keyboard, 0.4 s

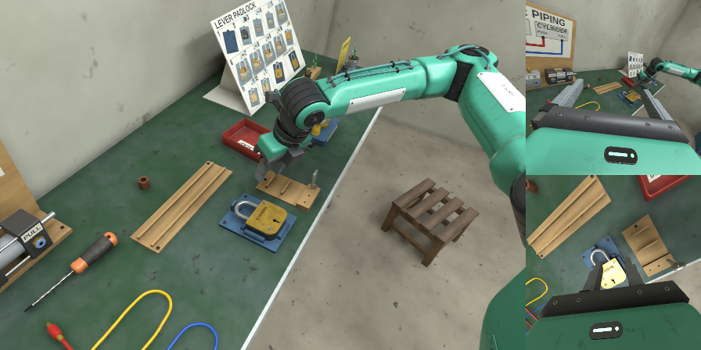R 52 556 579, -23 97 12, 78 12 61, 41. L -84 359 66, -22 7 97, 96 -15 23, 110. Base. Camera 675, 5 70 71, 100 -7 0

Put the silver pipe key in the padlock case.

R> d85 f4 w37 i7 q16 x2
